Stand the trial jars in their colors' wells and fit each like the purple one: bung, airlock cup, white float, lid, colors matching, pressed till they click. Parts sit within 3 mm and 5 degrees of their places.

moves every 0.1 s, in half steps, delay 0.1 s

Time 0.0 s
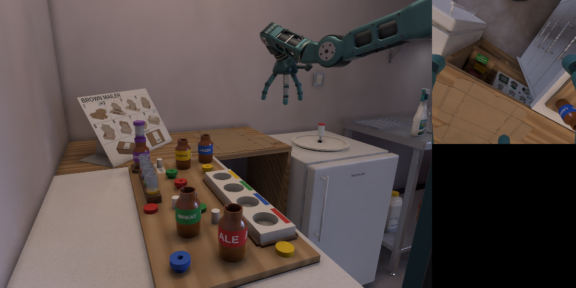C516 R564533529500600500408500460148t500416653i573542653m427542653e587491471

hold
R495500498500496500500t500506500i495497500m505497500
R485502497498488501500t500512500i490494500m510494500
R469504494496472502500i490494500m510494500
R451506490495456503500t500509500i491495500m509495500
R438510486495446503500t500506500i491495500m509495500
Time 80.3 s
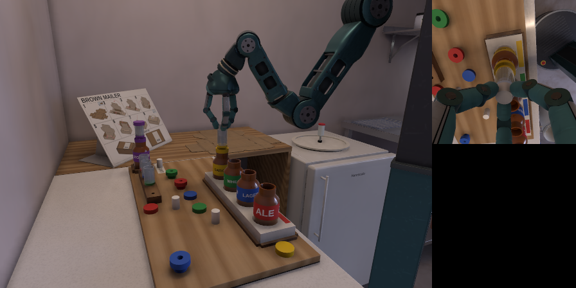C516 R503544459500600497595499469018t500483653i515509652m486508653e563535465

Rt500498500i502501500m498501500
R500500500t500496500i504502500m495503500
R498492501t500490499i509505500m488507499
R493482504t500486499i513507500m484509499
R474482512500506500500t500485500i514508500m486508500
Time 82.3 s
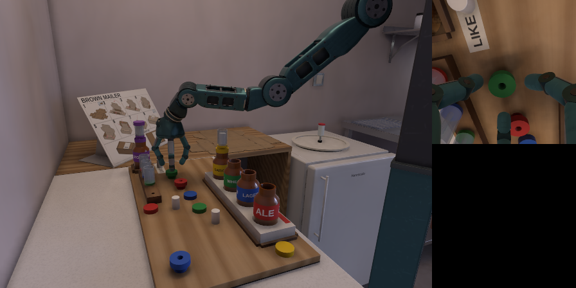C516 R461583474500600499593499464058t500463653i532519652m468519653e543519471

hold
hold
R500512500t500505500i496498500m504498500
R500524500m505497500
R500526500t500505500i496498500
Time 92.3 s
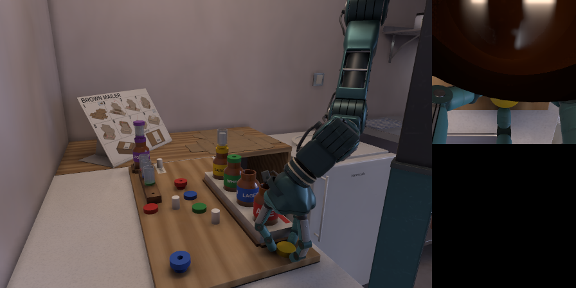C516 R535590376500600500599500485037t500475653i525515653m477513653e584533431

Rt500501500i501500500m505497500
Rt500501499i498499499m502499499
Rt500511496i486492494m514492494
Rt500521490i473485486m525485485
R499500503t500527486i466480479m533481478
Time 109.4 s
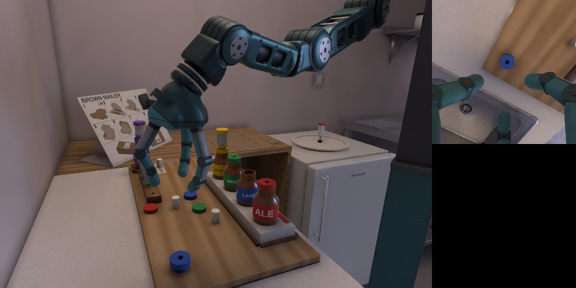C516 R481547364493600498593507536058t500463652i533519653m467519653e549492418

R500528500e499524498
R501540502e497538499
R498548501e499536498
R500546500e499536498
R500538500e499534498
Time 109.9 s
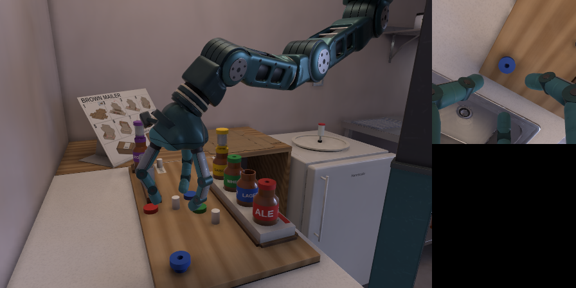C516 R481557364493600498593507536058t500463652i533519653m467519653e549500418

R500530500e500534500
R500530500e499534498
R500534500e499536498
R501538502e500538500
R501534502e500536500
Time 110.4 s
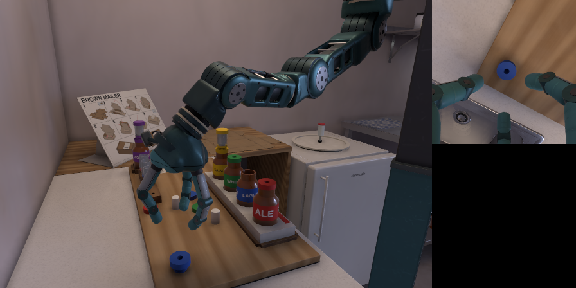C516 R481566364493600498593507536058t500463652i533519653m467519653e549509418

R500530500e499532498
R500534500e499534498
R500538500e499536498
R500538500e500538500
R500536500e500538500
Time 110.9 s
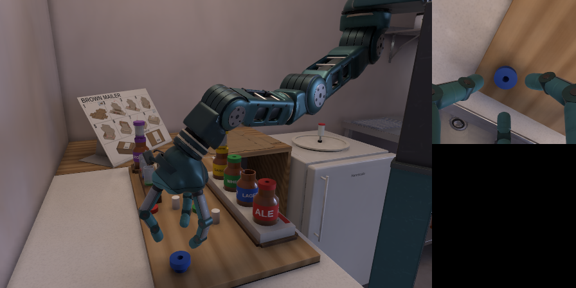C516 R481576364493600498593507536058t500463652i533519653m467519653e549518418

R500534500e500538500
R501536502e500538500
R501530502e499534498
R500520500e499532498
R500508500e498520496
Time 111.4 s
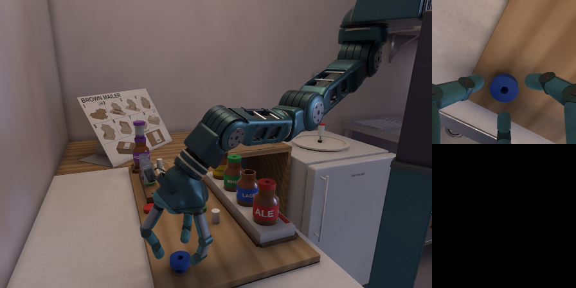C516 R481583364493600498593507536058t500463652i533519653m467519653e549527418

Re499508498
hold
hold
hold
R503512501t500504501i495497500m504497500
R503524501m505497500
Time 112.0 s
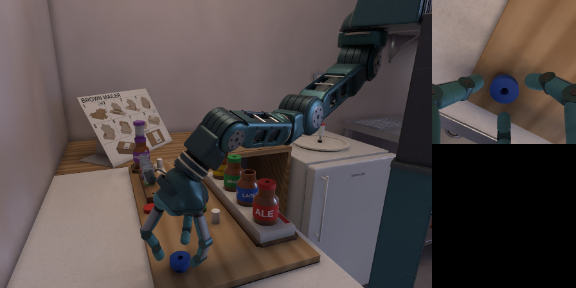C516 R481583364493600498593507536058t500463652i533519653m467519653e549529418

R503524501t500505500i495497500
R500516500t500506500i495497500m505497500
Rt500506500i495497500m505497500
Rt500506500i495497500m505497500
R500500500t500506500i495497500m505497500
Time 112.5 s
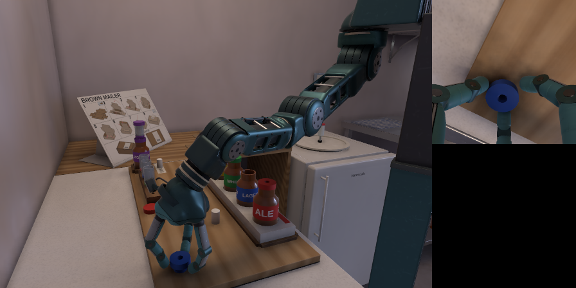C516 R482588364493600498593507536041t500472653i525514653m475515653e549529418

Rt500501500i495497500m501499500
Rt500502499i498499499m502499499
Rt500514494i484491492m517490492
Rt500525488i472484483m530483483
Ri472484483m530483482
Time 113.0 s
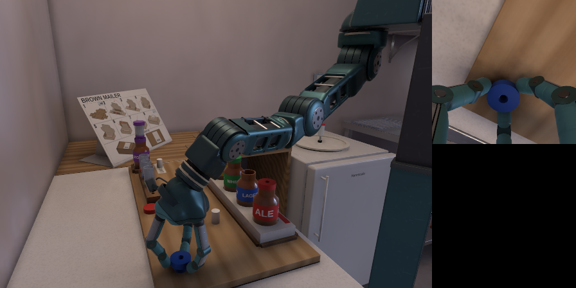C516 R482588364493600498593507536034t500475652i521512652m477513653e549529418

hold
hold
R500496500
R500486500e499484498
R500472500e499470498
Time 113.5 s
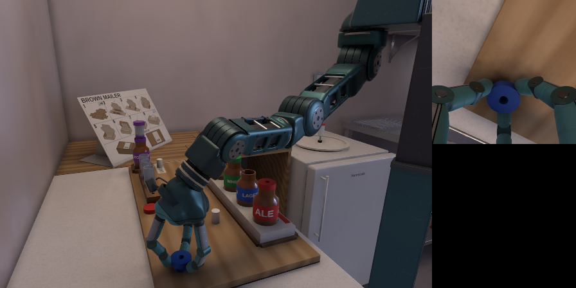C516 R482587364493600498593507536033t500476652i521512652m477513652e549528418

R500458500e500456500
R501448502e500454500
R501438502e500452500
R501446502e500452500
R501452502e500452500
